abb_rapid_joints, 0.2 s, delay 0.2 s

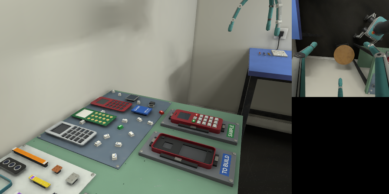R joints 84 76 -53 99 -89 116 113, 457 -419 1018, 0 0 -100, 0 100 0, 175, tips 0 -96 200, 83 48 200, -83 48 200. Torso joints 276. Base. Camera 117 402 1105, 70 -57 -43, -63 -78 -1
MoveAbsJ [84.2,75.6,-53.4,99.0,-89.1,115.7,112.7], vmax, fine, tool0;
g_MoveTo 174.9;
Set_thumb [0.0,-96.2,199.6];
Set_index [83.2,48.0,199.6];
Set_middle [-83.2,48.0,199.6];
Set_torso [276.3];
Set_base [0.0,0.0,0.0];

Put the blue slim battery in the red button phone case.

MoveAbsJ [87.1,72.2,-56.1,100.5,-88.0,115.9,115.0], vmax, fine, tool0;
g_MoveTo 157.8;
Set_thumb [0.0,-83.3,199.6];
Set_index [72.7,41.7,199.7];
Set_middle [-72.7,41.7,199.7];
